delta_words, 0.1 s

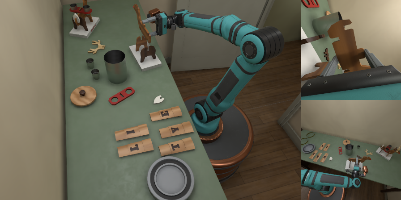R -29 709 1058, -93 5 -37, -5 -100 -2, 79. Camera 894, 0 78 62, 100 0 0

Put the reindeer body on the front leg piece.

R right 2 down 18 near 16 tipnear 1 tipleft 2 close 10
